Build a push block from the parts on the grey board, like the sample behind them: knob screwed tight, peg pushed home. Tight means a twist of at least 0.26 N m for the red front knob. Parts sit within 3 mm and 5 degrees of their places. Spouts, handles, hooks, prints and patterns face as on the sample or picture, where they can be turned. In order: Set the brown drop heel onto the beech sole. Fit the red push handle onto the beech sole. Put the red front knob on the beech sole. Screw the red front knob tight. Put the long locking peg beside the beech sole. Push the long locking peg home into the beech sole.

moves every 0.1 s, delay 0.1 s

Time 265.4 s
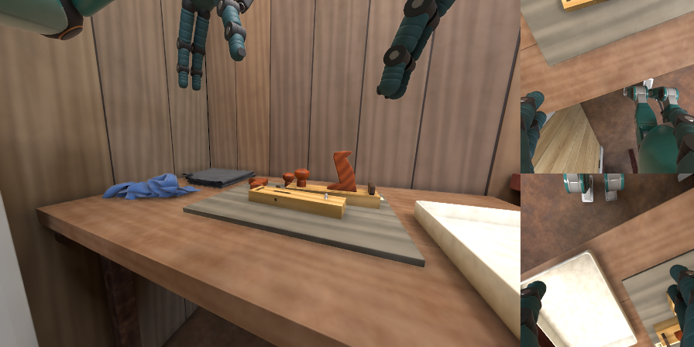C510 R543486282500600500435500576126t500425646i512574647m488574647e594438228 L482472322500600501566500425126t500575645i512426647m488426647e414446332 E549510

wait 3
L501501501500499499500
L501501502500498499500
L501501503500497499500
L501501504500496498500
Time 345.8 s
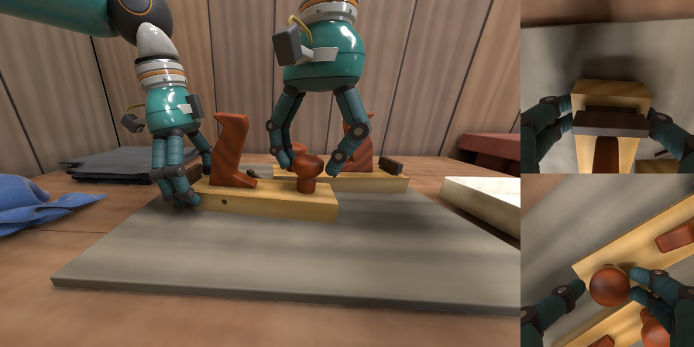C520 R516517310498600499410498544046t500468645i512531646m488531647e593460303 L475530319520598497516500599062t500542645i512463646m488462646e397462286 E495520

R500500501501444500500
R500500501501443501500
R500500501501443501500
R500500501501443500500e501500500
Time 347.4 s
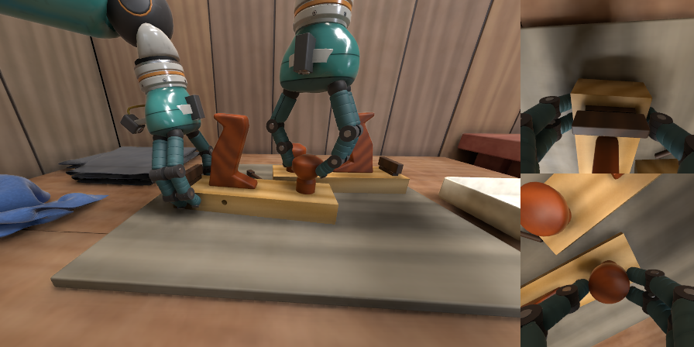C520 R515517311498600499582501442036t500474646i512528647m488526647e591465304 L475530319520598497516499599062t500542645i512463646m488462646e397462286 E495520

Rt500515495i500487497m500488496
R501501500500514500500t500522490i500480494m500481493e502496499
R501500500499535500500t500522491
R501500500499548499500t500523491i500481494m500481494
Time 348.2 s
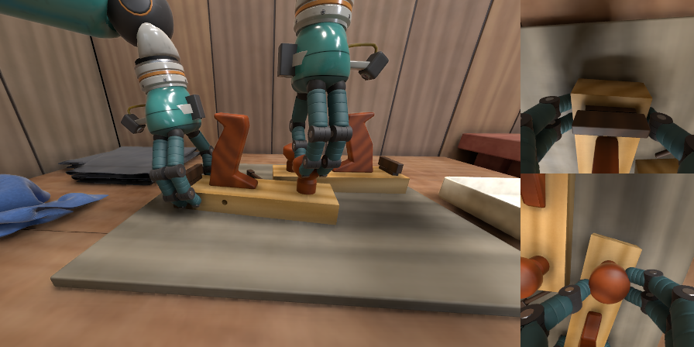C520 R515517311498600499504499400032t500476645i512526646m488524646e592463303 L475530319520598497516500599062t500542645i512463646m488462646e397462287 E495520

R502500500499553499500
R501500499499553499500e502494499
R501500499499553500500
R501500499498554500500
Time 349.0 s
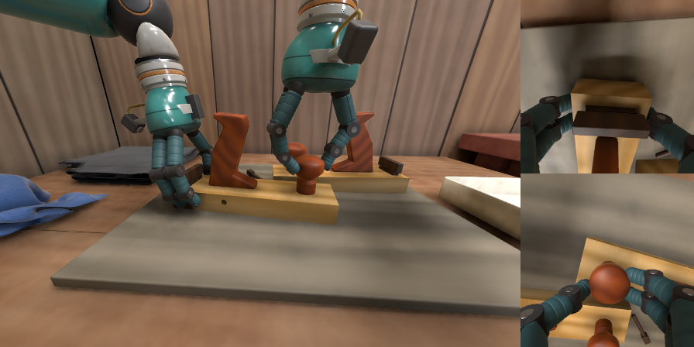C520 R516517310498600499400498496032t500476645i512526646m488524646e593461303 L475530319520598497517500599062t500542645i512463646m488462646e397462286 E495520

R499500499498553500500
R499500499499553500500
R499499499499553499500e499495500
R499499499499553500500
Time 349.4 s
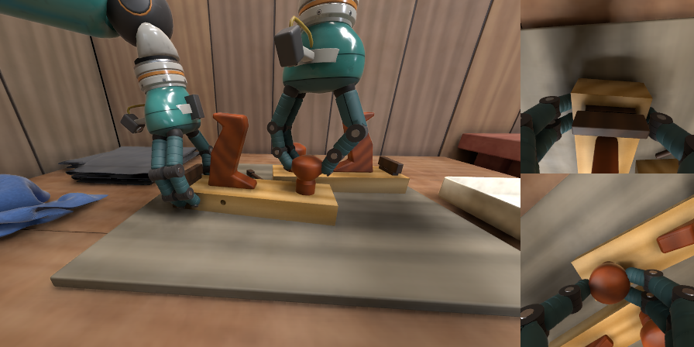C520 R516518310498600499426499568032t500476645i512526646m488524646e593460303 L474530319520598497517499599062t500542645i512463646m488462646e397462286 E495520

R498499500499553500500
R498500500499540500500
R498499500500518500500
R499499500
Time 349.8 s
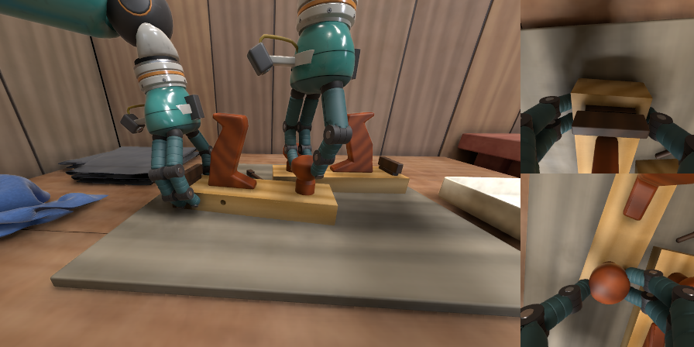C520 R516518310498600499482501598032t500476645i512526646m488524646e592458303 L474530319520598497517499599062t500542645i512463646m488462646e397462286 E495520

hold
hold
R499499500499511500500
R498499500499528500500e499495500
R498500501499538500500
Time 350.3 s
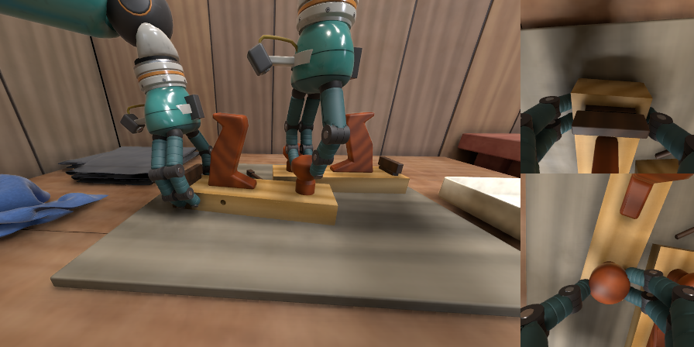C520 R516518309498600499494501600032t500476645i512526646m488524646e592457303 L474530319520598497517500599062t500542645i512463646m488462646e397462286 E495520

R498499501500541500500
R499499501500532500500
R500500501500516500500
hold
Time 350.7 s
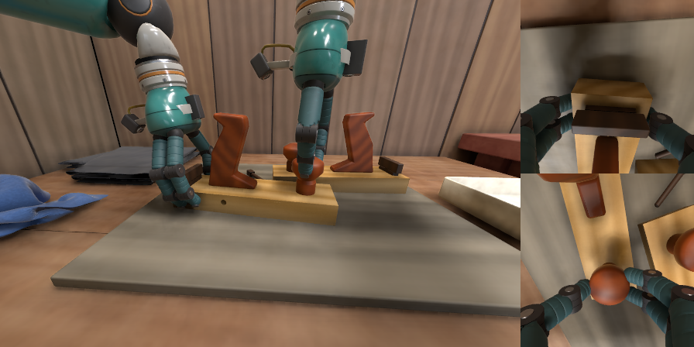C520 R515517309498600499539502592031t500476645i512525646m488525646e592457303 L475530319520598497517499599062t500542645i512463646m488462646e397462286 E495520

hold
Rt500518493i500486496m500484495 Lt500479497i500516498m500517497
Rt500505498i500496499m500495499 Lt500494500i500505500m500505500
Rt500499500i500501500m500501500 Lt500501500i500499500m500499500
Rt500498500i500502500m500502500 Lt500502500i500498500m500498500
Rt500498500i500504500m500503500 Lt500503500i500497500m500497500
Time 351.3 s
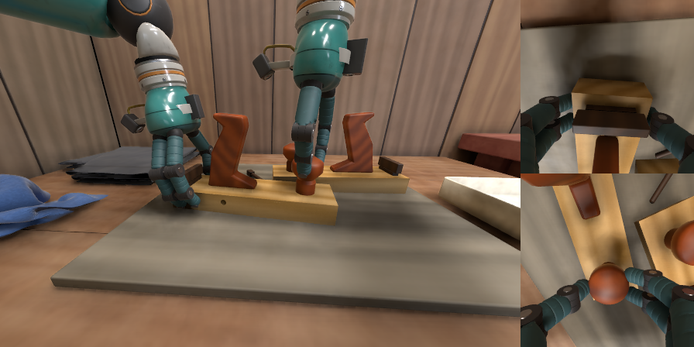C520 R515517310498600499542502591035t500474645i512526646m488526647e592457303 L475530319520598497517499599066t500544646i512461647m488461646e397462286 E495520

Rt500496500i500504500m500504500 Lt500504500i500495500m500495500
Rt500489500i500510500m500511500 Lt500509500i500489500m500489500
Ri500507500m500508500 Lt500506500m500491500
Rt500493500 Lt500503500
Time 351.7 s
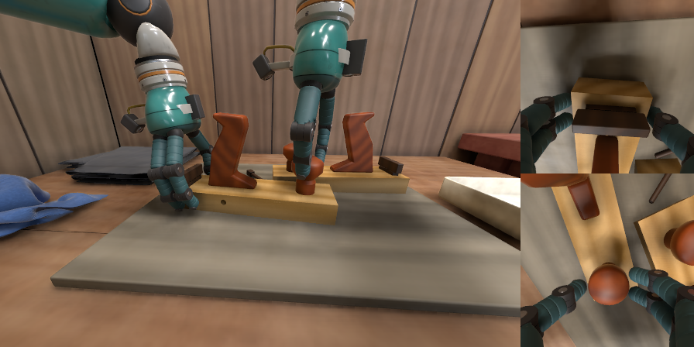C520 R515517310498600499543502590048t500467645i512533646m488533647e592457303 L475530319520598497516499599079t500550646i512454647m488454647e397462286 E495520

hold
R500498500 L499498500
R500488500 L498490500
R499479504 L496480501
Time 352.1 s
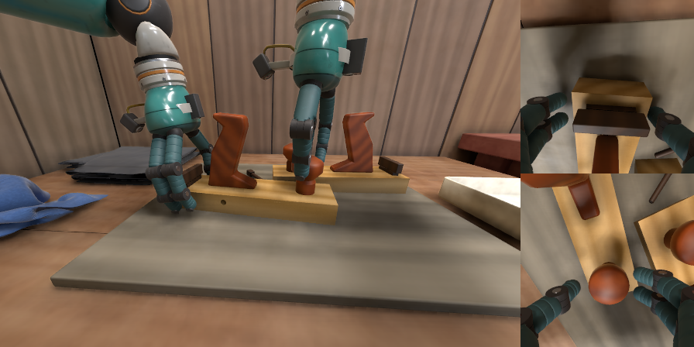C520 R515515310498600499543502590056t500463645i512535646m488536647e592456302 L474528319520598497516500599084t500551646i512450647m488450646e397461286 E495520

R494479516500502500500 L493473502500503500500
R489484530500503500500 L491471503501507501500
R485490542500503499500 L491477503501512501500
R482496547500504499500t500505501i500496501m500495500e471499510 L492484503501516501500t500494500i500505500m500506500
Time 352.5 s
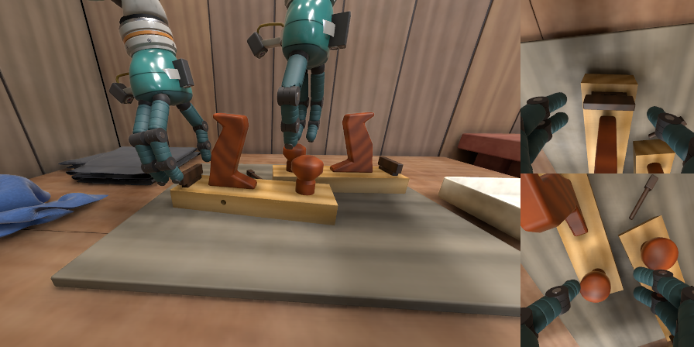C520 R512509319498600499545502589056t500463645i512535646m488536647e589454304 L471518320519598497523498597084t500551646i512450647m488450646e395457285 E495520

R477505543500505499500t500512501i500489501m500488500e468502510 L492488503501517502500t500488500i500512500m500512500
R473514537501505500500i500488500m500488500e464507510 L492487503502518502500t500492500i500506500m500506500e501492500
R470523533501504500500t500512500i500488500m500488500 L492487503502518501500t500500499m500503500e501491499
R471528530501503500500t500508498i500494499m500494499 L493488503501516501500t500496500i500504500m500504500
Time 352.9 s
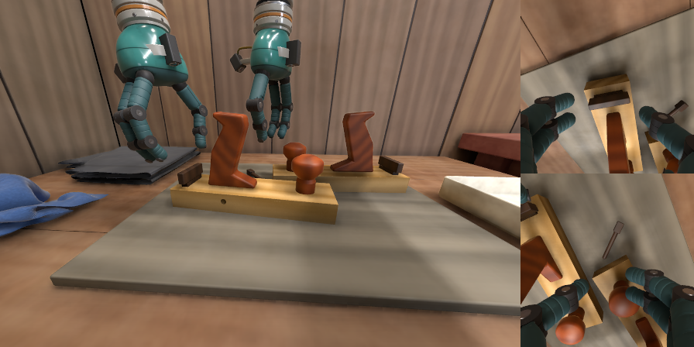C520 R502512337499600499551501586035t500473646i512526647m488526647e575455308 L468512321516599494547497588068t500543646i512458647m488458646e396454284 E495520

R477526524501503499500t500504500m500497500 L494491502500513501500t500495500i500509500m500509500
R484520517t500508497i500494498m500494498 L496494501500509501500t500497500i500504500m500504500
R491510508t500515495i500489497m500489497 L498497500501505500500t500493499i500506499m500506499
R497504502t500503500i500498500m500498500 L500499500t500499500i500499500m500498500
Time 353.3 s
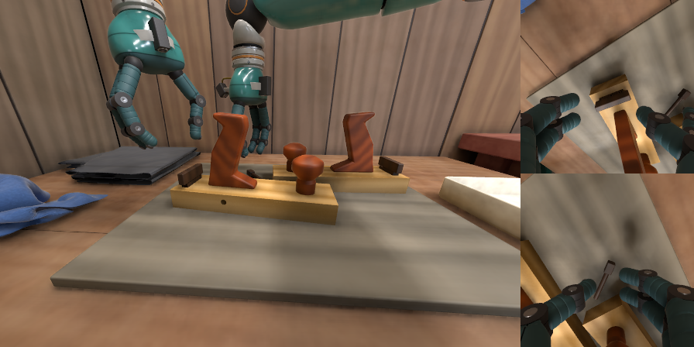C520 R493521346500600500554500584020t500482644i512519646m488519646e561461310 L466508321514599492562498579059t500540645i512463647m488464646e396452284 E495520

Rt500494502i500503501m500503501 L500500500500500500500
hold
R500502500i500503501m500503501
R500508500 Lt500501500
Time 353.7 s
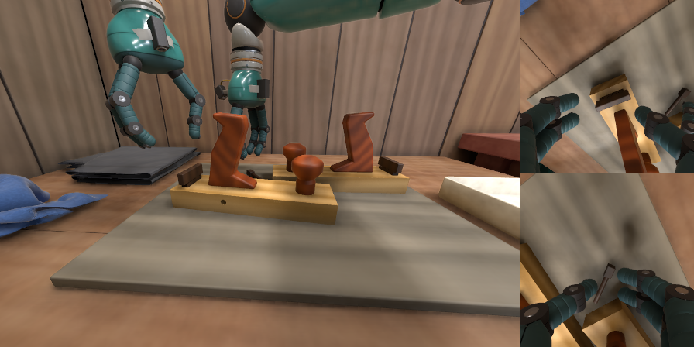C520 R493522346500600500554500584023t500480645i512519646m488519646e560461310 L465508321514599492562497578059t500538645i512462647m488462646e396452284 E495520

R501515499501499501500
R501519499
R501518500
R500517500
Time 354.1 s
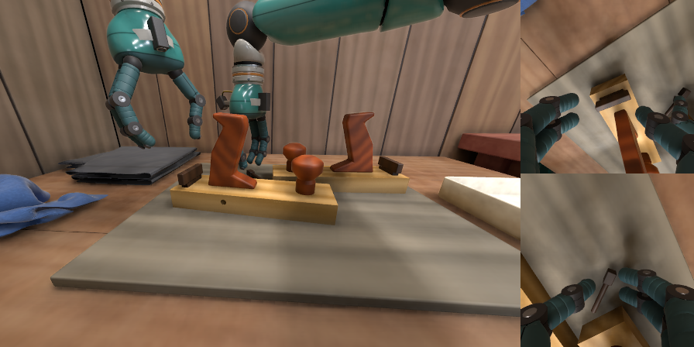C520 R493528346499600501553500585024t500479645i512520646m488520646e561464310 L466508321514599492562497578059t500539645i512462647m488462646e396452284 E495520

R500514500
R499508500
hold
hold
